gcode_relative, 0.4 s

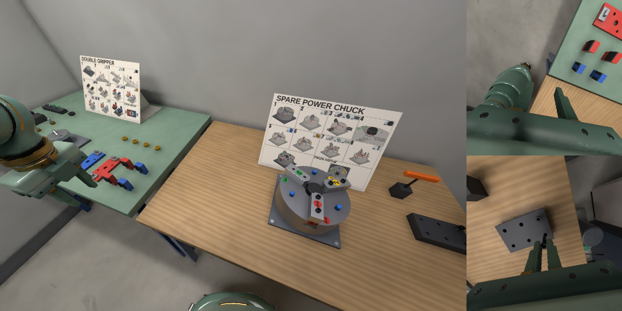R 288 -676 87, 0 -1 -100, -44 -90 1, 12. L 348 376 197, -1 0 -100, 99 -17 -1, 42. Base. Camera 153 0 537, 69 1 -72, 1 -100 0

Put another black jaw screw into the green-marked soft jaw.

T1 G91 G1 X22.4 Y61.0 Z51.6 A0.1 B0.0 C24.6 S0.4
